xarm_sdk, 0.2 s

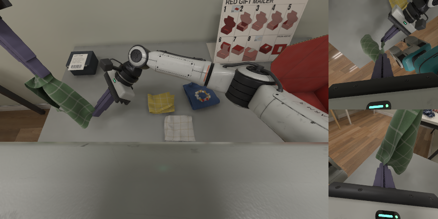R 352 248 135, -41 69 -59, 87 48 -4, 2. L 369 306 323, -25 -20 -95, -30 -92 27, 2. Base. Head 0 62. Camera 134 0 566, 47 0 -88, 0 -100 0
right.set_servo_cartesian([351.7, 248.0, 134.6, -176.2, -53.5, 115.9])
right.set_gripper_position(12)
left.set_servo_cartesian([369.2, 305.6, 322.7, 164.1, 9.5, -20.6])
left.set_gripper_position(14)
base.move(0.0, 0.0, 0.0)
head.move(0.1, 62.0)

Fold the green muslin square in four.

right.set_servo_cartesian([345.5, 231.3, 141.0, -173.2, -50.5, 112.0])
right.set_gripper_position(1)
left.set_servo_cartesian([361.3, 304.6, 321.7, 164.2, 10.7, -19.1])
left.set_gripper_position(8)
base.move(-0.1, 0.0, 0.0)
head.move(0.0, 61.9)
